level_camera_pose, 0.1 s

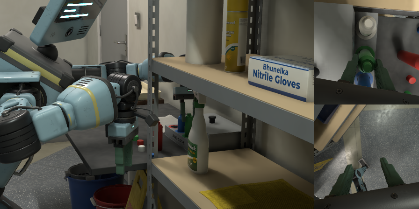R -82 441 1219, 1 100 0, -25 0 -97, 55. L 125 464 1805, 3 97 -23, -98 -1 -18, 32. Base. Camera 576, 0 22 98, 100 -1 0
R480610555501600500475500403055 L531616701503597477402499482032 B500500500

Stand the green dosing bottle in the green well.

R479610555 L531618701503597477402499482029
